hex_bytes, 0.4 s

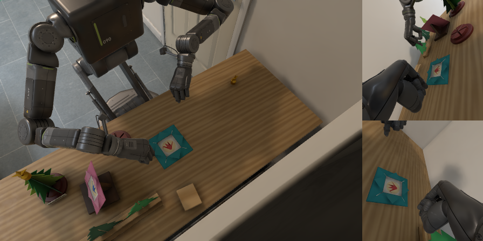R -108 803 269, 21 97 -12, 96 -19 19, 0, tips 21 44 80, 17 47 124, 6 44 74, -10 40 66, -22 38 60. L 13 804 511, 14 92 -36, 39 29 88, 0, tips 21 -44 80, 17 -48 124, 6 -44 74, -10 -40 66, -22 -38 59. Camera 928, 2 89 46, 100 -2 0

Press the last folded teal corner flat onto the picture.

done
